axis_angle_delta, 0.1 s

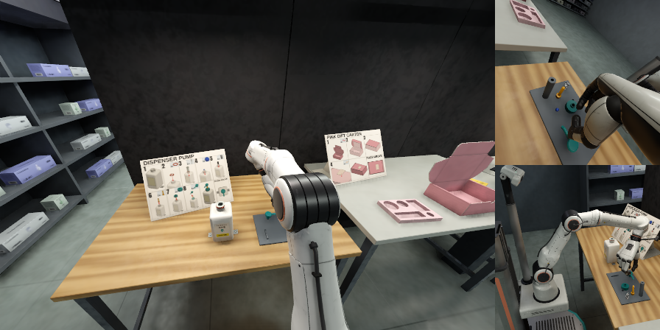R 574 -100 829, 5 -7 -100, -83 -55 0, 6, tips 25 46 154, 25 85 156, 9 62 104, -14 57 93, -30 56 84. Base. Camera 32 143 1374, 87 -13 -48, -14 -99 0

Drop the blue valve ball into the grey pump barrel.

position: 0.2 -3.1 -2.7; rotation: 0.47 0.25 -0.85 6.8; gripper: 0.4; thumb: 0.0 0.2 0.0; index: 0.0 0.0 0.0; middle: 0.0 0.0 0.0; ring: 0.0 0.0 0.0; little: 0.0 0.0 0.1
base: 0.0 0.0 0.0
